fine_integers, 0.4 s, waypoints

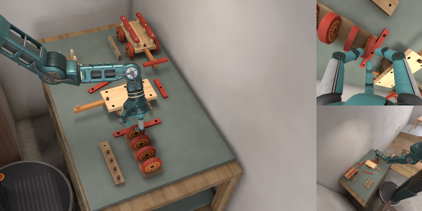R 549 -177 917, -1 8 -100, -4 100 8, 33, tips 0 -25 153, 21 12 152, -22 12 153. Base. Camera 235 -985 2040, 29 58 -76, 92 -37 7
54925,-17672,91691,687,-31329,-1285,3271,0,-2458,15277,2119,1223,15221,-2158,1246,15280,0,0,0

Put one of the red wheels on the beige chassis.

54915,-17453,89616,697,-31328,-1280,693,0,-1656,15280,1319,808,15255,-1361,775,15242,-21,0,4
